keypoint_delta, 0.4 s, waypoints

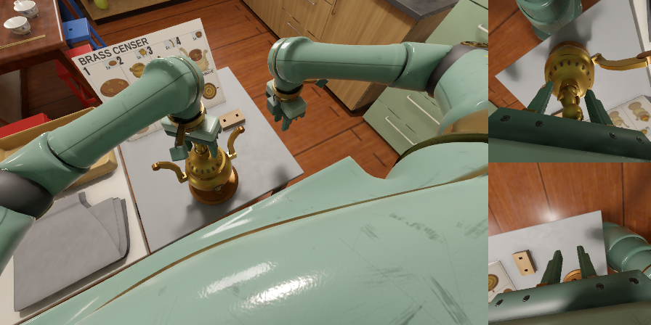R 111 467 359, 8 100 4, 47 0 -88, 28. L -108 433 248, 0 100 0, -96 0 28, 58. Base. Camera 655, 0 90 44, 100 0 0

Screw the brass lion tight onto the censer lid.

R500500500 L500500499514500430486500572
